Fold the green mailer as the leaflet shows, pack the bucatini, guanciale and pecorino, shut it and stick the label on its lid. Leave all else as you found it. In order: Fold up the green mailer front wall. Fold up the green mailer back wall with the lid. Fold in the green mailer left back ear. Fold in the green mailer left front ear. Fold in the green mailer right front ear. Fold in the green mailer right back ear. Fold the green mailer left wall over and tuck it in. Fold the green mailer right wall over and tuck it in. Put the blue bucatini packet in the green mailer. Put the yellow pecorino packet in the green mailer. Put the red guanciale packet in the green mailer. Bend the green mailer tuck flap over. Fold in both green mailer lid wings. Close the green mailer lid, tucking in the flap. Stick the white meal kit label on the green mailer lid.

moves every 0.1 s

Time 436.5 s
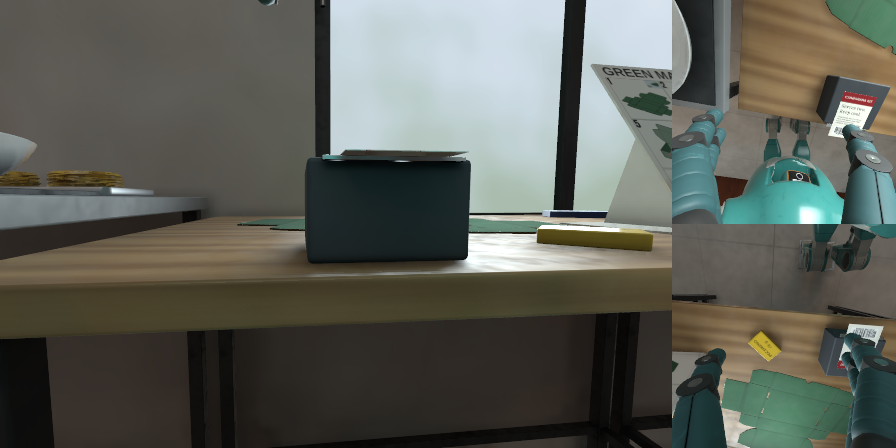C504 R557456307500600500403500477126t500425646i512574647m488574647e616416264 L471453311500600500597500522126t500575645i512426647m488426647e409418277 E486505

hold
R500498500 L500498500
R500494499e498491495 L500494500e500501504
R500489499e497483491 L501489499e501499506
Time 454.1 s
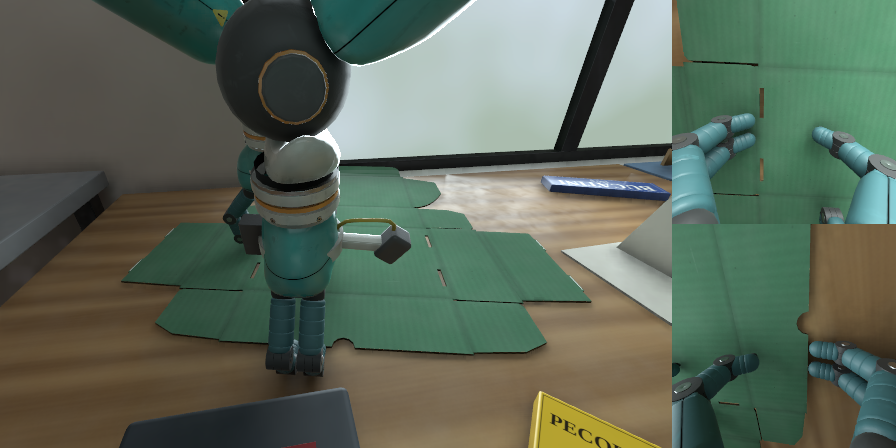C529 R496558309501599515494515401048t500467630i512532630m488532630e555454302 L485555345500599514600502492059t500538637i512462638m488462638e441462288 E493529

Ri500500501m500500501 Lm500500502
hold
Lt500504503
R500501504501500500500
R500500505504500500500
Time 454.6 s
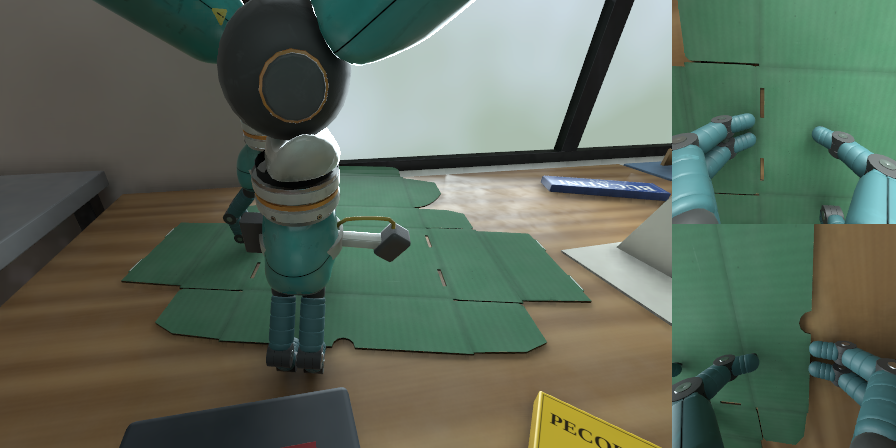C529 R496557310501599516494516401048t500467630i512532630m488532631e555454302 L485555345500599514600502492059t500538637i512462638m488462639e441462288 E493529

R500499505506500500500i500500501m500500501
R501497505508500500500
R501496504510500499500i500499501e491490498 Lm500499501
R501493504510501499500m500498500e489488497
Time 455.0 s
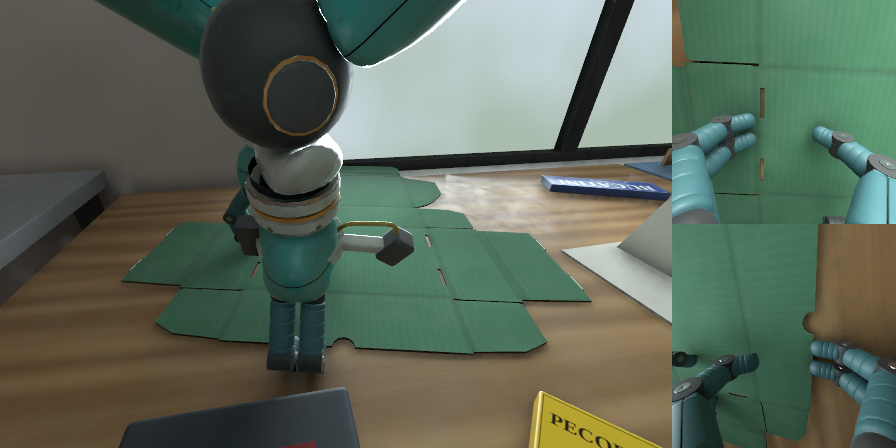C529 R496556310502596528494528404050t500467630i512534632m488534632e553451302 L485554345500599514600502492059t500538637i512462638m488463639e441462289 E493529

R500490504510501499500i500498500
R500487504510500499500i500497499m500497499
R500485504509500500500i500496499m500496499 Lt500504502m500498501
R500485504508500500500i500498499m500498499
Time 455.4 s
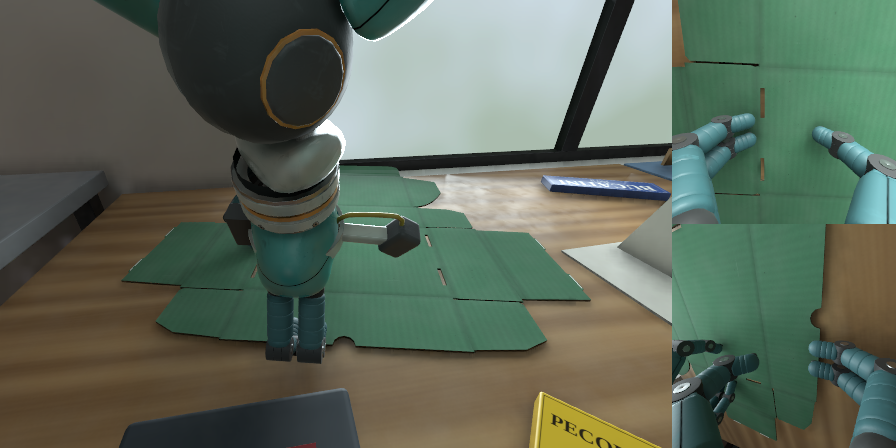C529 R496550312502591541494541409048t500467630i512532631m488532631e550447300 L485555345500599514600501492059t500539637i512462638m488463639e441462288 E493529

R500486505507500499500
R500492504504500499500i500501500m500501500
Ri500501500m500501500
R500500502
Lm500497500
hold
R500501501
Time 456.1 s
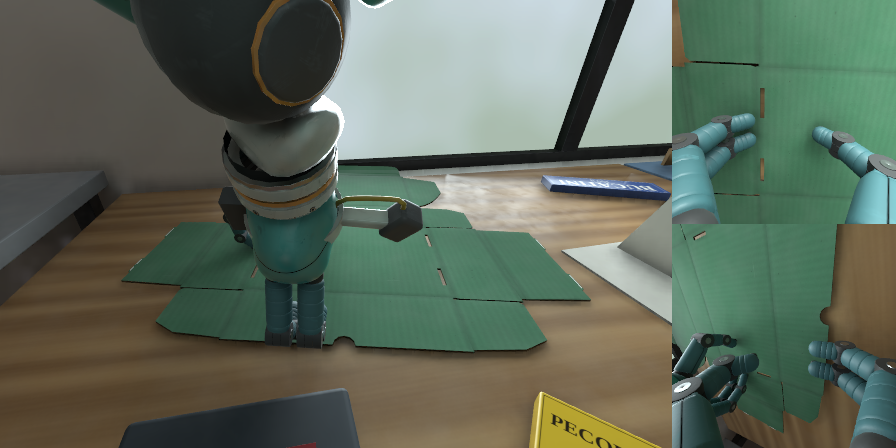C529 R496546313503589546494546411048t500467630i512532631m488532631e549444300 L485555345500599514600501492059t500538637i512462638m488462638e441462288 E493529

R500504497496500500500 L498513499499500502500t500504502
R500510490488500501500 L498515500
R500516489482500501500 L498517500m500497501
R500521492479500501500
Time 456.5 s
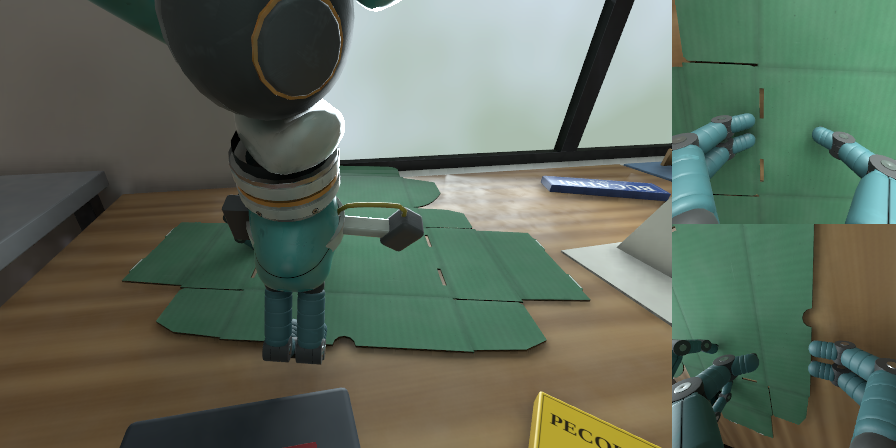C529 R496550309502595531494532405048t500467630i512532631m488532631e551447301 L485555345500599514600501492059t500538636i512462638m488462637e441463289 E493529

R499521497482500502500 Lm500498502
R499516502
R500510506 Lt500504503m500498503
R500505508 L497516499500499502500
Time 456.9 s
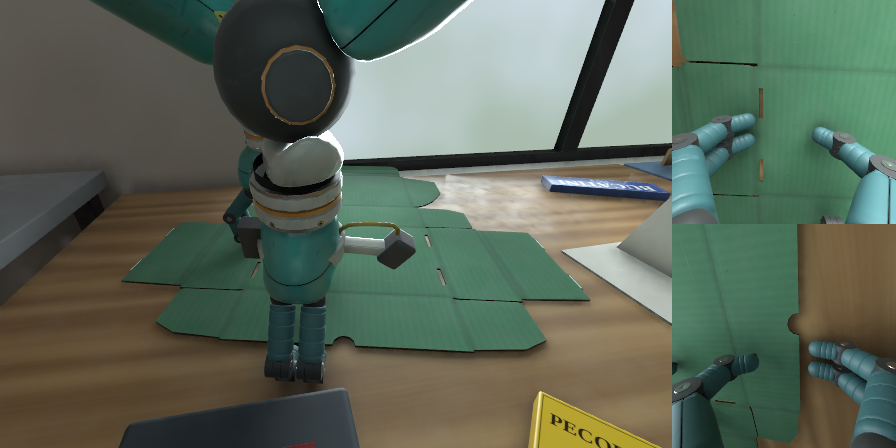C529 R496557308501599516494516402048t500467630i512532631m488532631e554453302 L486555345500599514600501492059t500538636i512462638m488461637e441463288 E493529

R500502510 Lt500503503
R501502511 Lm500498503
R501501510502500499500 L498516500
R501500508506500499500e494494499
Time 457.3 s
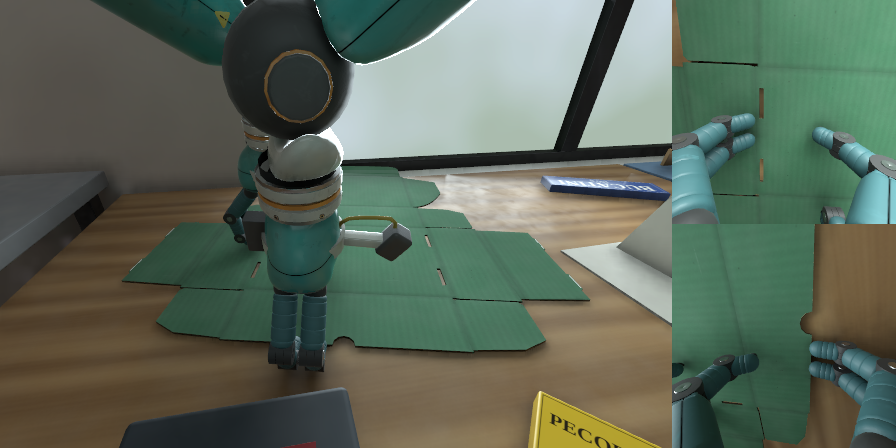C529 R496557311501599516494516402049t500467630i512533631m488533631e555454302 L485555345499599514600502492059t500538636i512462638m488461638e441463289 E493529

R501499507509500499500e491491498 Lm500499503
R500499506511500499500i500498500m500497500
R501498506512500499500i500497500
R501497505513500499500i500496500 Lm500499503
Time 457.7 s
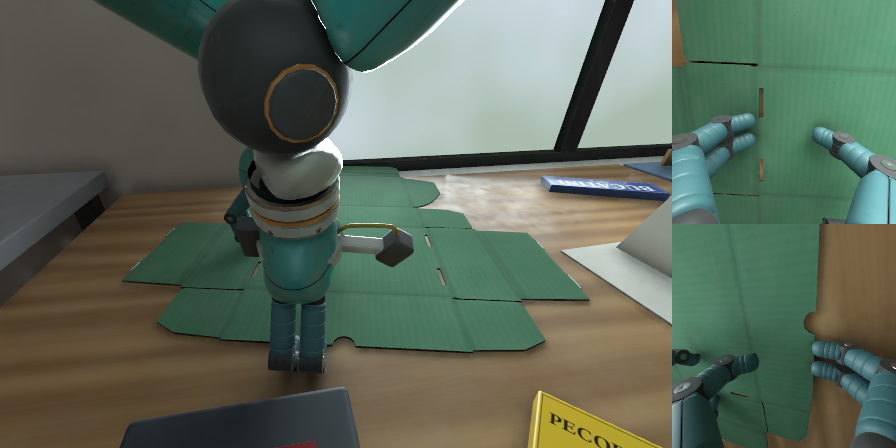C529 R496556311502595530494530405051t500467630i512535631m488535631e551450301 L486555345499599514600502492059t500538636i512462638m488461638e442463289 E493529

R501496505513500499500i500495500m500495500 Lt500502503
R500495504513501499500m500494500
R500493504512501499500i500494499m500493499 Lm500499503
R500491505511500499500i500493499
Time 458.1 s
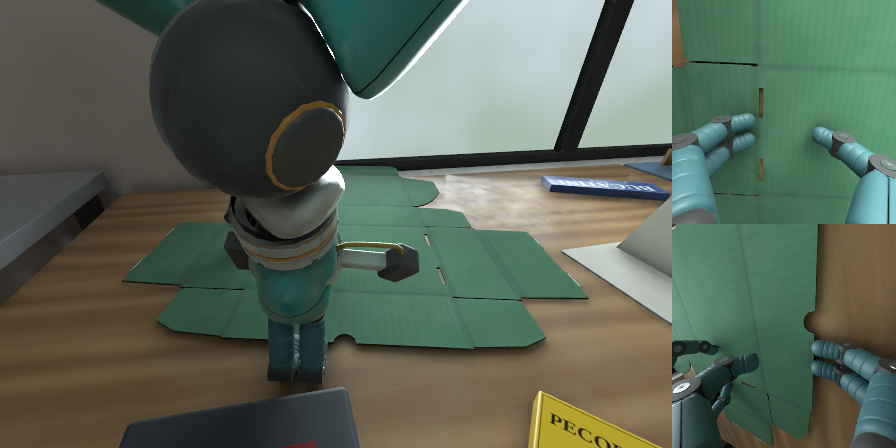C529 R496554311503589546495546412051t500467630i512535631m488535632e546449300 L486555346499599514600502493059t500538636i512462638m488461638e442463289 E493529

R500490506510500500500m500492498 Lm500499503
R500489507508500500500i500493498
R500488508i500492498m500492498
R500487510m500492498
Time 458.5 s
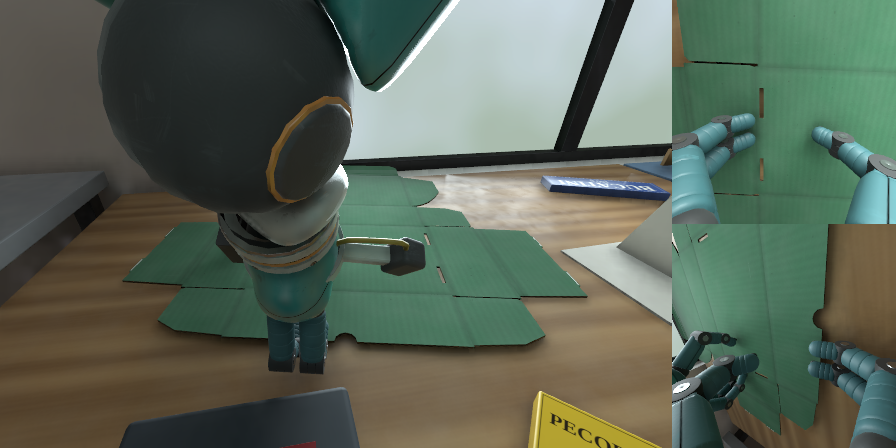C529 R496548312503583555495555417046t500467630i512530630m488530630e544447299 L486555346499599514600502493059t500538637i512462638m488462639e442462289 E493529

R500492505499501500500i500501500m500501500
Rm500504501
Ri500504501
hold
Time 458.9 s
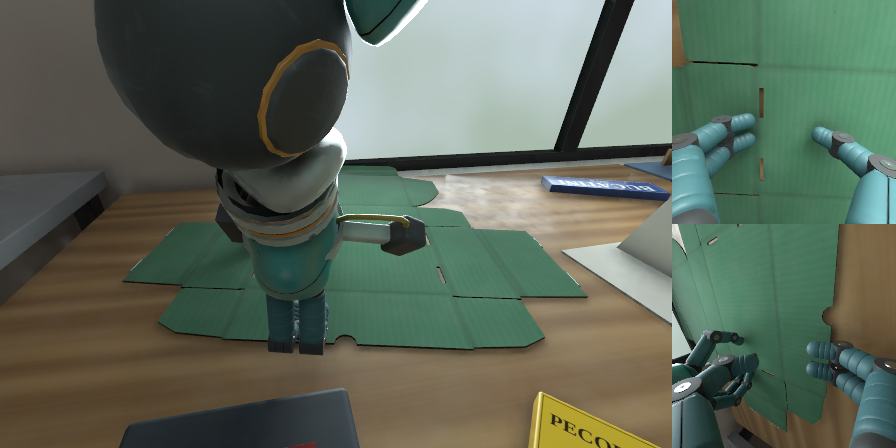C529 R496546313503584555494555417047t500467630i512530630m488531630e545445299 L486555346499599514600502493059t500538637i512462638m488462639e442462288 E493529

hold
Ri500501500
hold
R500501503
R500501504
Lt500503502
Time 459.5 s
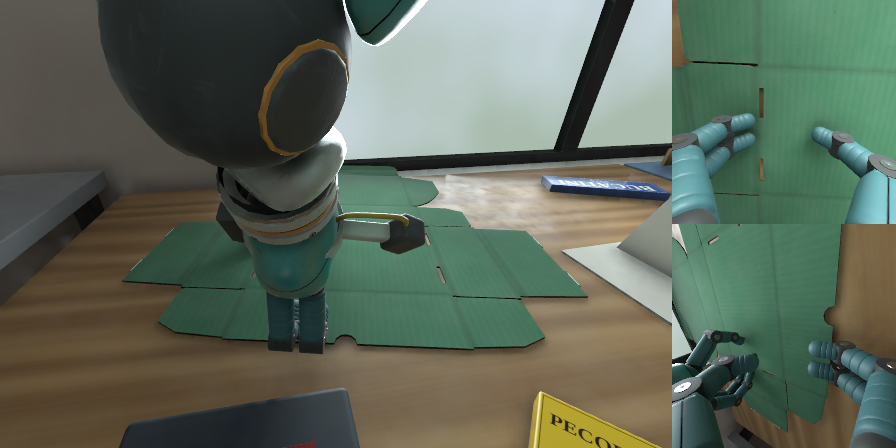C529 R496546313503584555495555417048t500467630i512532631m488532631e545445299 L486555346499599514600502493059t500538637i512462638m488462639e442462288 E493529

Lm500499502
hold
R499502501499498500500
R496504497494490498500
R494505494490483496500
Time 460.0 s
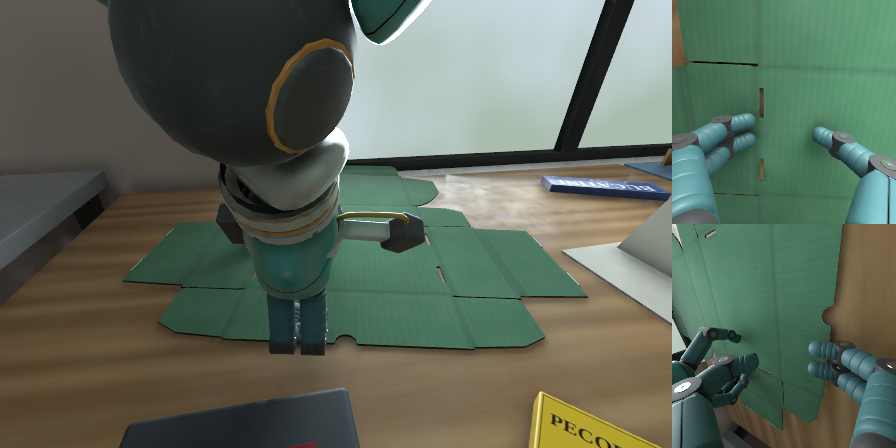C529 R496547312501586552501552414048t500467630i512532631m488532631e546444299 L486555346499599514600502493059t500538636i512462638m488462639e442462288 E493529

R493505493488479495500 Lt500502502
R492507492487477495500
R490514490484473494500
R489520489482470493500e492500498
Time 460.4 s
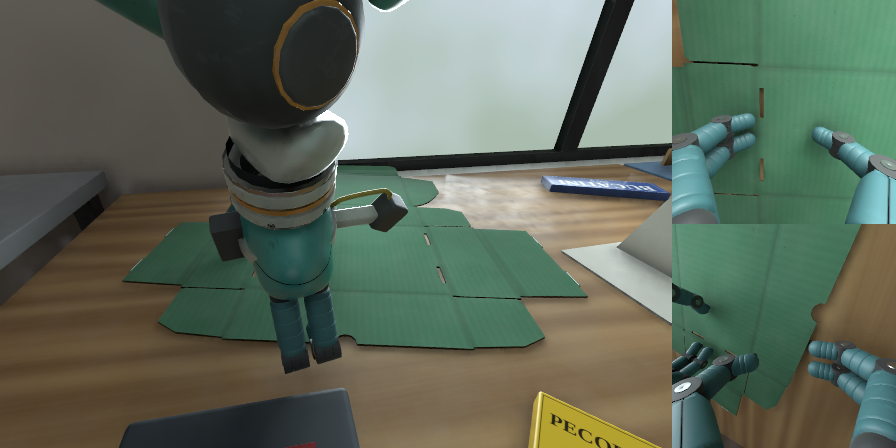C529 R492551308494594532536532412048t500467630i512532631m488532631e548443299 L485555346499599514600502493059t500538636i512462638m488462639e442462288 E493529

R492519494488479495500e489503498
R497515502e494507500
R500511506499498500500e499507502
R501504508
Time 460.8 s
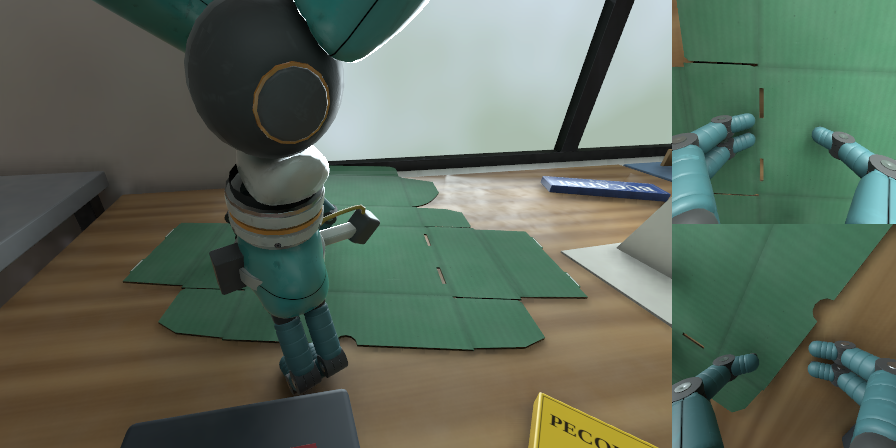C529 R490557306493598520553521418048t500467630i512532631m488531630e545445299 L486555346499599514600502493059t500538636i512462638m488462638e442463288 E493529

R501501510 Lm500500502
R501501510m500501501
hold
hold
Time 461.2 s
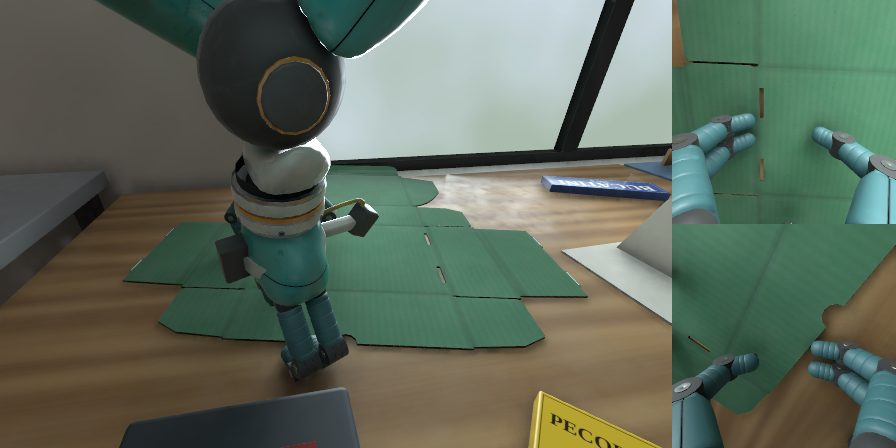C529 R490557308493598520553521418049t500467630i512534631m488532630e545445299 L486555346499599514600502493059t500538636i512462638m488462638e442463289 E493529

hold
R501500505i500497500
R501498505 Lm500500503
R501495505i500496500 Lt500502503
R501492505i500495499
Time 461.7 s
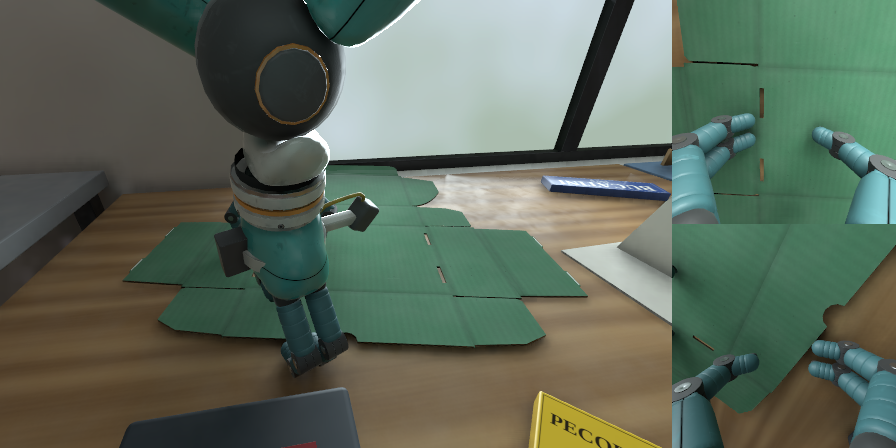C529 R490555308493598520553521418050t500467630i512535632m488532631e546444299 L486555346499599514600502493059t500538636i512462638m488462639e442462289 E493529

R501489506i500494499
R501486508i500493498
R500485508i500498499
R500486508i500501500
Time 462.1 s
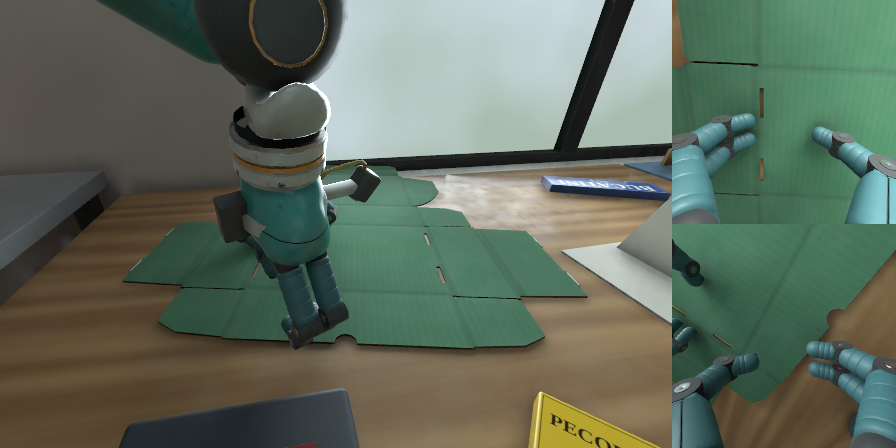C529 R490549311493598521553521418047t500467630i512530630m488532631e548440299 L486555346499599514600502493059t500538637i512462638m488462639e442462288 E493529

R500491506 Lt500502502
hold
Ri500501500
Ri500501500 Lm500499502
R502502501500503500500 L497516498
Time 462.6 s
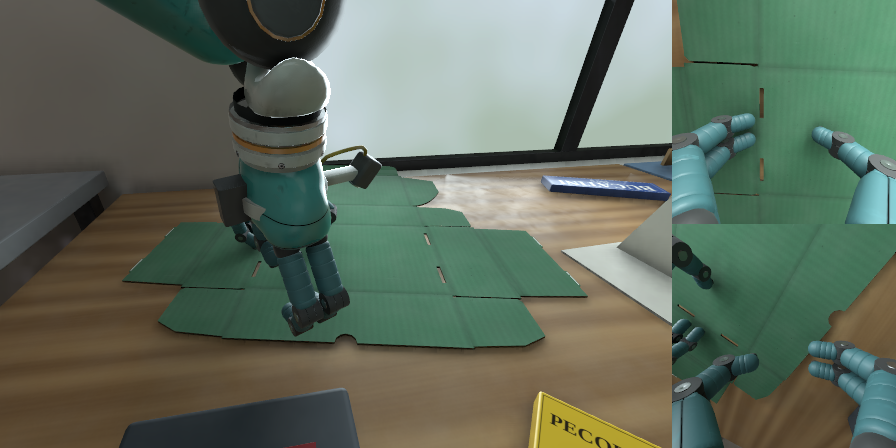C529 R490547312493598521553521418048t500467630i512531631m488532631e549439298 L486555346499599514600502493059t500538637i512462638m488462639e442462288 E493529

R514505498499517501500e503498500 L497510498
R526507494499532503500e508496500 L498502500
R531507492500539503500 L502495510503501501500
R532507491500540503500 L508490522508501501500
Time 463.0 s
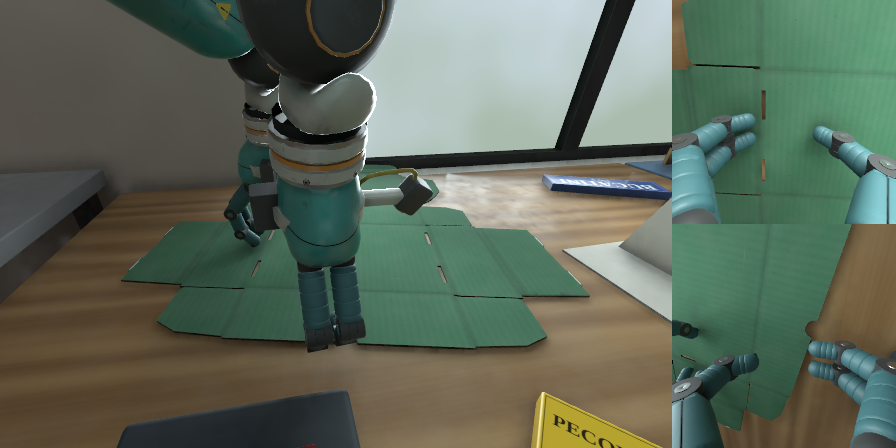C529 R500549309498597522516522404048t500467630i512532631m488532631e552437298 L486553347498599515600503493061t500540638i512462638m488461640e442461288 E493529

R532508490500541503500 L515491529513500502500m500500499e523498499
R532509490499541503500 L518498532516500502500t500499499m500501498e527503499
R532509491499540503500 L518503532517501501500e526509498
R530510492499537502500 L515508528515501501500e524515497
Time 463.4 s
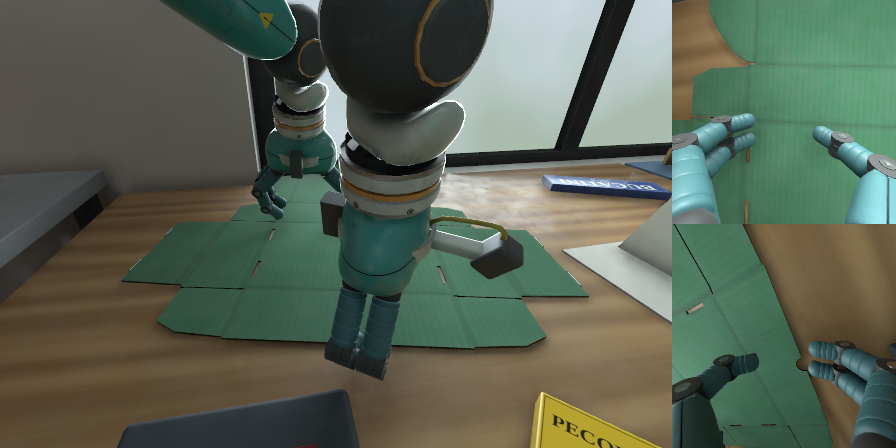C529 R514552305507598521456522413048t500467630i512532631m488532631e561440299 L492551361497593537600506493060t500539638i512462638m488462639e452463288 E493529

R518512495500523501500 L509516517510500501500e518520497
R506515499500508500500 L504525505
R500511501 L500519500
R499507502499500500500 Lt500503502
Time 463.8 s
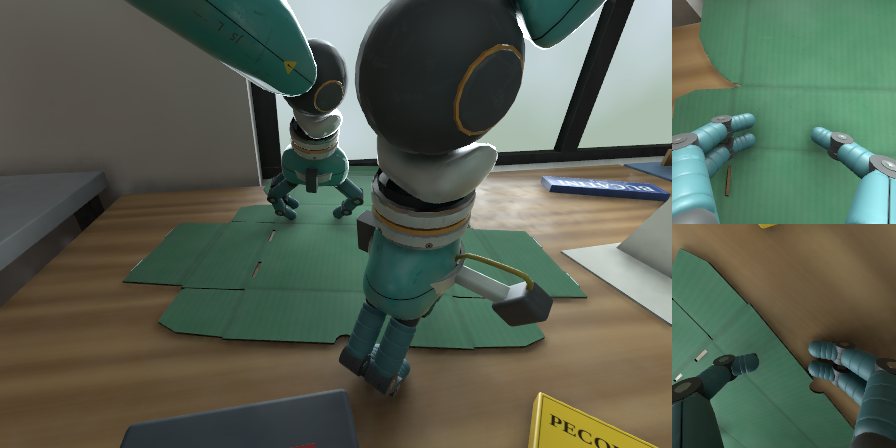C529 R519557304510598520439522424048t500467630i512532631m488532631e563444301 L496555367497589546600507494058t500537636i512462638m488462638e458469287 E493529

R500504505 L498516499
R500502508 Lt500504503
R500502509
R500502509501500501500i500501501 Lt500504504m500501502
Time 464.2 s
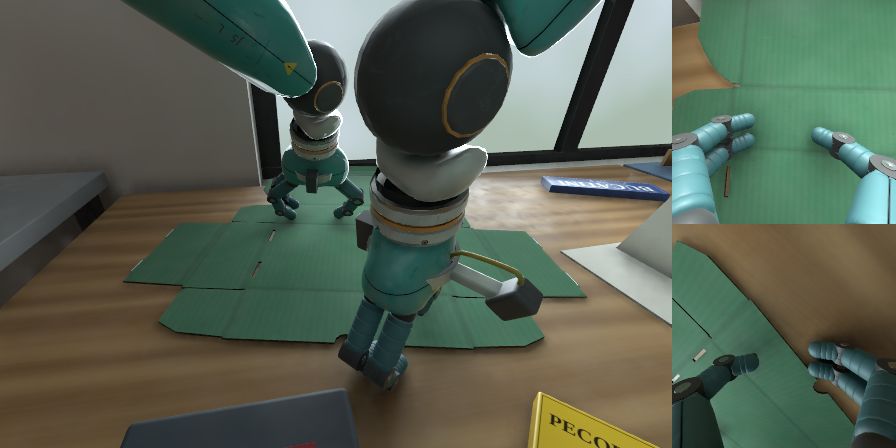C529 R519557306510598519439521423048t500467630i512531630m488532631e563444301 L496555367497589546600507494058t500537635i512462638m488461637e458469287 E493529

R501500506506500503500 Lt500505504
R502499503511500506500
R502499502516501512500i500501502 Lt500505504m500501502
R502498502519501516500 Lt500506504
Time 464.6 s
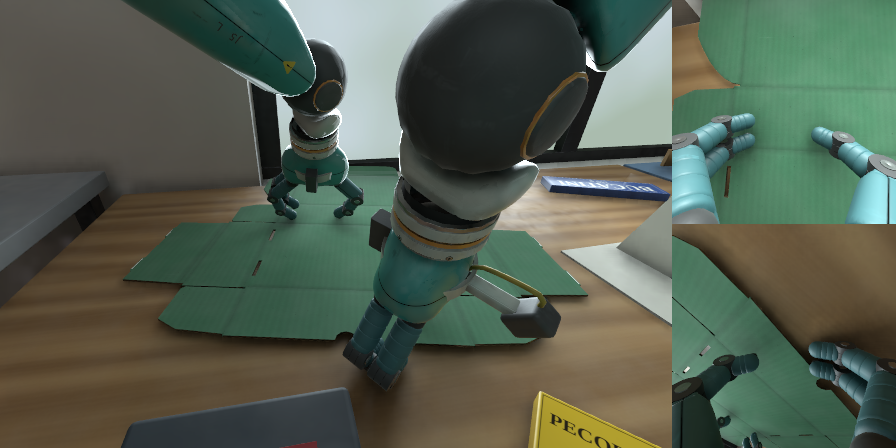C529 R519556307499595533436525427048t500467630i512531629m488533631e568445301 L496555367497589546600506493058t500537636i512462638m488462638e458469288 E493529

R502497502522501517500m500498500 Lm500501502
R500496503524498517500m500498499 Lt500507504
R497495507521486516500 Lm500501502
R494496511515471512500i500502502m500498499
